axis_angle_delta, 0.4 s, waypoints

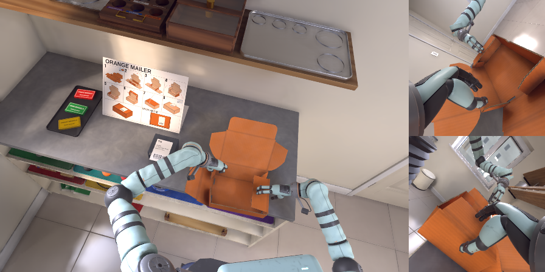R 470 -101 944, -1 38 -92, -3 92 38, 66, tips 13 0 104, 18 79 105, 3 80 105. L 505 132 991, 21 -7 -98, -18 98 -10, 22, tips 13 -22 104, 18 -56 105, 4 -58 105. Base. Camera 33 168 1967, 54 5 -84, 22 -97 9

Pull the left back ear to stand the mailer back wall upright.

right position: 0.0 -0.1 -0.1; rotation: -0.91 0.35 0.23 0.2; gripper: 6.4; thumb: 0.0 -0.1 0.0; index: 0.0 0.0 0.0; middle: 0.1 -0.5 0.1
left position: 3.3 1.3 -0.7; rotation: -0.18 -0.24 -0.95 18.5; gripper: 2.0; thumb: 0.0 0.0 0.0; index: 0.0 0.0 0.0; middle: 0.0 0.1 0.0
base: 0.0 0.0 0.0
